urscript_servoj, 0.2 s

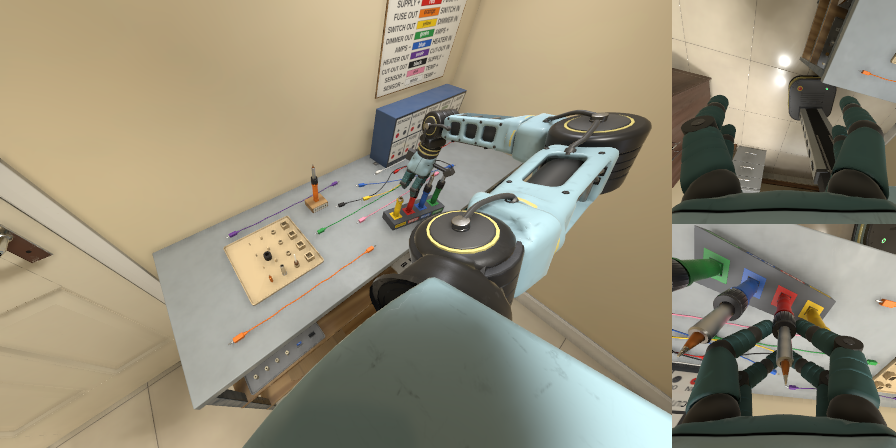R joints 68 113 -88 86 -77 67 62, 260 -663 133, 10 0 -100, 3 100 0, 19, tips 19 -17 130, 19 18 131, -19 6 127, -19 -6 127. L joints 135 67 -115 118 -67 98 -41, 391 269 328, 0 0 -100, 0 -100 0, 112, tips 19 66 131, 19 -66 131, -19 -66 131, -19 66 131. Torso joints 723. Base. Head -52 50. Camera 100 -62 620, 40 -51 -76, -78 -62 0
servoj([1.1857, 1.9713, -1.5421, 1.5002, -1.3414, 1.1725, 1.0875]) # right
rq_move(211) # right
set_thumb([0.019, -0.017, 0.130]) # right
set_index([0.019, 0.018, 0.131]) # right
set_middle([-0.019, 0.006, 0.127]) # right
set_ring([-0.019, -0.006, 0.127]) # right
servoj([2.3648, 1.1619, -2.0087, 2.0516, -1.1674, 1.7022, -0.7217]) # left
rq_move(0) # left
set_thumb([0.019, 0.066, 0.131]) # left
set_index([0.019, -0.066, 0.131]) # left
set_middle([-0.019, -0.066, 0.131]) # left
set_ring([-0.019, 0.066, 0.131]) # left
set_torso([0.723])
set_base([0.000, 0.000, 0.0000])
set_head([-0.9011, 0.8644])

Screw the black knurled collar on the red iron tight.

servoj([1.1864, 1.9723, -1.5420, 1.5016, -1.3394, 1.1755, 1.0612]) # right
rq_move(196) # right
set_thumb([0.019, -0.021, 0.129]) # right
set_index([0.019, 0.022, 0.130]) # right
set_middle([-0.019, 0.010, 0.127]) # right
set_ring([-0.019, -0.010, 0.127]) # right
set_head([-0.8990, 0.8646])
